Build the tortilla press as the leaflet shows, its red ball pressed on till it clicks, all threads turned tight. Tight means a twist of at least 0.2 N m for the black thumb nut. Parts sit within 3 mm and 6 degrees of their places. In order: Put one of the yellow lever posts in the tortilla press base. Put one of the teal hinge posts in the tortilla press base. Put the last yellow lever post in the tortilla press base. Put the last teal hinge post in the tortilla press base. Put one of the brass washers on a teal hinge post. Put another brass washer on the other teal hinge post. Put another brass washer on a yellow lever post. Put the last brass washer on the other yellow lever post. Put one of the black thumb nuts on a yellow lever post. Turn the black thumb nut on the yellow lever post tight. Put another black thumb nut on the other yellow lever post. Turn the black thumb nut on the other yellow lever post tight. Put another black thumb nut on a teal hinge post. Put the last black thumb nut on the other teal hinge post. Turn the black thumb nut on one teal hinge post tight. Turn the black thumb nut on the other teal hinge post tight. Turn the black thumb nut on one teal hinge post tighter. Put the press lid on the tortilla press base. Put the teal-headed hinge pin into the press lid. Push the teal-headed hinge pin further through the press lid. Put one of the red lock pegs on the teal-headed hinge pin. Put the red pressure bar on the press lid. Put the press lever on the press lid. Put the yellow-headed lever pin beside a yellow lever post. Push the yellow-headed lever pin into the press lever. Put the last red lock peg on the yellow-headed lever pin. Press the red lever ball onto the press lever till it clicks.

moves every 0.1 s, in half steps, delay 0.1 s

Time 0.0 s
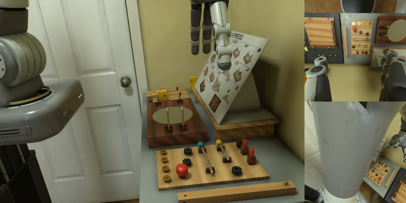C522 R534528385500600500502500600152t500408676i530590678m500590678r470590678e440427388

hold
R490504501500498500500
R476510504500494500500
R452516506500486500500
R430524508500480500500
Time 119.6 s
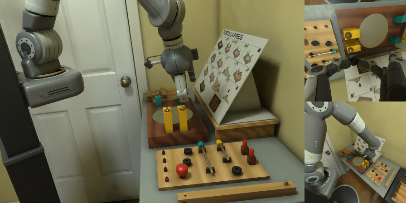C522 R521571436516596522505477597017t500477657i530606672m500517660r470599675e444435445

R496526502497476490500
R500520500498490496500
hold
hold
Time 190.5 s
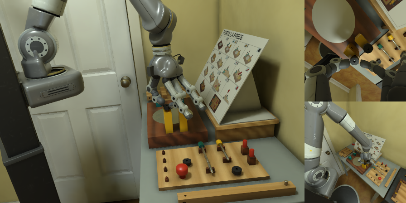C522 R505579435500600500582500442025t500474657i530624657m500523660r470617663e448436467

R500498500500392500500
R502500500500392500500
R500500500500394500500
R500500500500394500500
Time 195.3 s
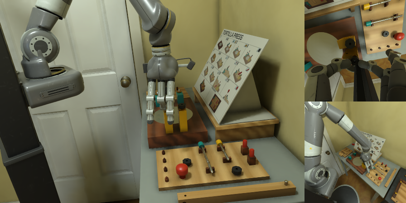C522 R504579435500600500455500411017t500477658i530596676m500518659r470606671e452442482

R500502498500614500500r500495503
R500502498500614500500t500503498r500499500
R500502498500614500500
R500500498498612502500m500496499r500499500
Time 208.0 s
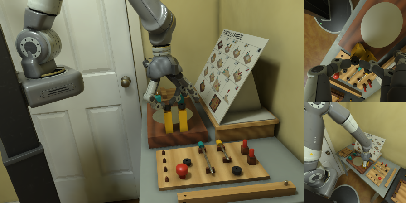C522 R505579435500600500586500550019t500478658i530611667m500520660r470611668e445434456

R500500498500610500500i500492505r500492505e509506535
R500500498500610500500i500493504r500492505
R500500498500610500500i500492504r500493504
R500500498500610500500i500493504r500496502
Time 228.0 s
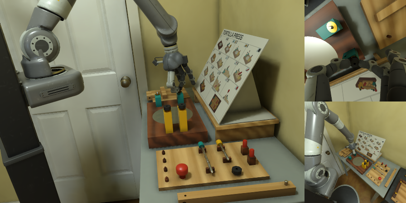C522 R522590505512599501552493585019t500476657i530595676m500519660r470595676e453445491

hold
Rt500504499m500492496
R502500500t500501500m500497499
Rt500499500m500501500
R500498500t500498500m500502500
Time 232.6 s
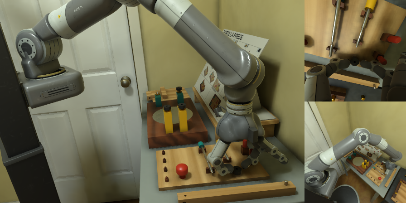C522 R548610383500600500596500527026t500474658i530625657m500523660r470624657e485483433

Rm500495500
Rt500499500m500499500
Rt500501499i500499501m500496498r500499501
Rt500503498i500495504m500493496r500496504
Rt500505497i500491507m500491495r500491507
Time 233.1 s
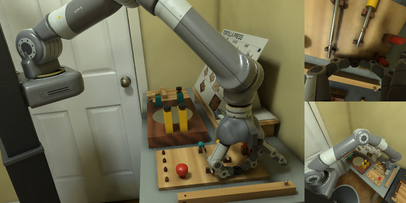C522 R548611383500600500596500528022t500474658i530624657m500520660r470624658e485484432

Ri500492507r500491507
Rt500506498i500492506m500491497r500492506
Ri500492506r500492506
Ri500492505r500492505
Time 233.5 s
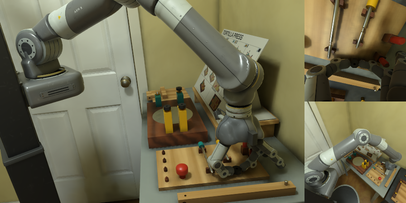C522 R548611382500600500596499528020t500475657i530614666m500519660r470614665e485484432

R500496500i500492505m500491496r500492505
R500480500i500492505r500492505
R498460500i500492505r500492505
R496434502
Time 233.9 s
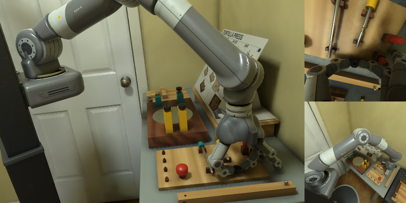C522 R548610382501600500596499528020t500476657i530606671m500519660r470606671e485483432

R495412506500496500500
R486402519500490500500
R477404532500482502500
R462416551500470502500
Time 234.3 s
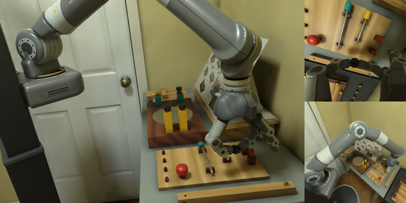C522 R546592384501600500595499531020t500476657i530600674m500519660r470600675e479470436

R447430567500460502500
R435450582500454502500
R429466590500448502500
R426478596500444502500
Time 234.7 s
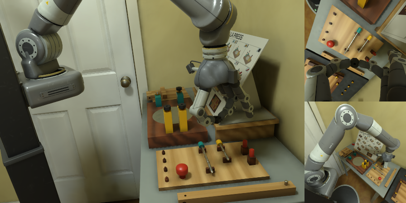C522 R533576401501600500579499561020t500476657i530600675m500519660r470600675e462448445

R424484599500442502500
R422488601500442502500
R426490602500440502500
R432494606500438502500
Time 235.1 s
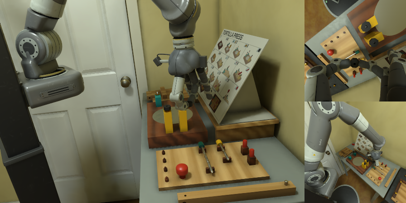C522 R517572423502600500546500589020t500476657i530600675m500519660r470600675e446436452

R439496609500436504500
R447500615500436504500
R455504616500434502500
R464510619500432502500
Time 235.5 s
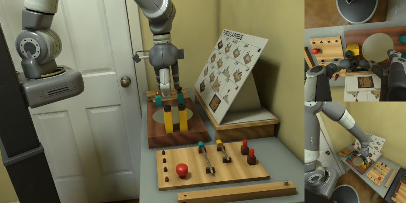C522 R504572447501600499498501600020t500476657i530600675m500519660r470600675e436430458

R472514621502430502500
R482518622502430502500
R488520621502430502500
R492520623502430500500
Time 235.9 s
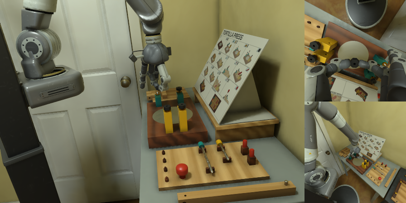C522 R499575474500600499446500584020t500476657i530600675m500519660r470600675e437431464

R494522621502432500500e527514540
R493522615502436500500e530516542
R494522601500444500500e531518534
R495526565500464500500e530518522
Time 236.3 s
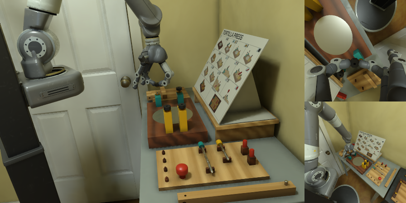C522 R497580500500600499412500547020t500476657i530600675m500519660r470600675e443434473

R498530528502484500500e525516514
R500520506
R500506500502500500500
hold
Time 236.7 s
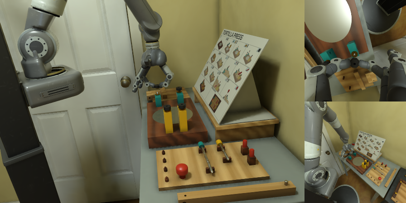C522 R497585506500600499407500536020t500476657i530600675m500519660r470600675e447437475

hold
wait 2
R500500498
hold
hold
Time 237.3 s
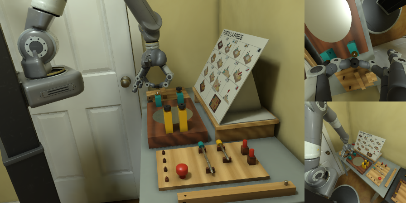C522 R497585506500600500407500536020t500476657i530600675m500519660r470600675e447437475

hold
R500502498
R500504494
R497504490
R497504490
R497506492
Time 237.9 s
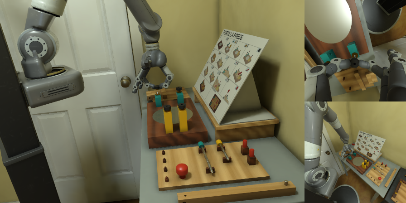C522 R497585505500600500407500536020t500476657i530600675m500519660r470600675e447437474

R498508494
R500508498
R500508500
R500506500
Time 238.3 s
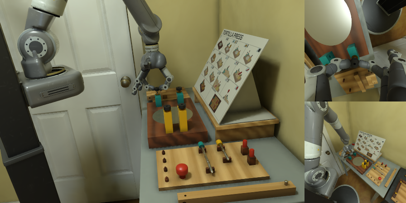C522 R496587504500600500407500536020t500476657i530600675m500519660r470600675e448437474

R500506500
R500506500
R500506500
R500506500
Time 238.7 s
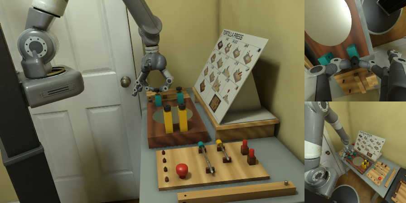C522 R496589504500600500407500536020t500476657i530600675m500519660r470600675e449438475

R500506500
R500504500
hold
R500502500
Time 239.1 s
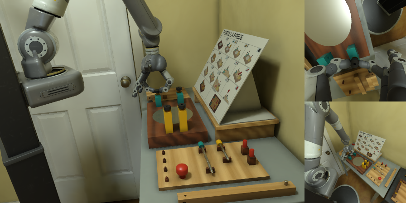C522 R496590504500600500407500536020t500476657i530600675m500519660r470600675e450438475

hold
hold
R502502500500548500500
R502502500500596500500
R502500502500614500500
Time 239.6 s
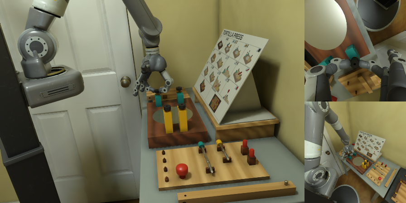C522 R496590504500600500425500566020t500476657i530600675m500519660r470600675e449438478

R502500500500616500500
R502502500500614500500
R504500500500612500500
R504500500500614500500
